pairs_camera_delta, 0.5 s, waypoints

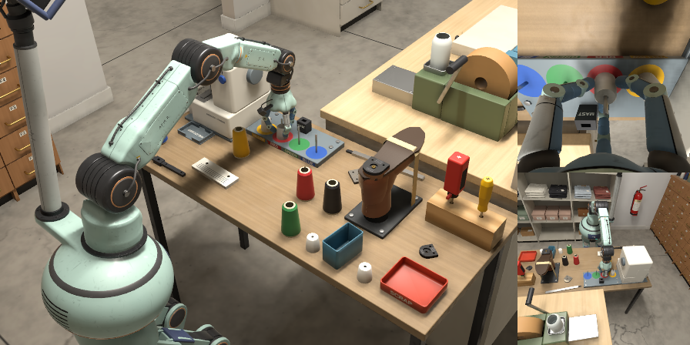R 77 -139 2017, 7 77 63, -29 -59 75, 35, tips 0 -24 146, 24 14 146, -22 13 147. Base. Camera 2025, -7 -77 -63

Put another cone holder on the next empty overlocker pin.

position x=+2 y=-22 z=-81 rotation rx=+0.0 ry=+1.1 rz=+0.8 grip=+26 thumb thumb_x=+0 thumb_y=-15 thumb_z=+0 index index_x=+9 index_y=+5 index_z=+0 middle middle_x=-11 middle_y=+7 middle_z=+0 | base forward=+0 left=+0 turn_left=+0.0
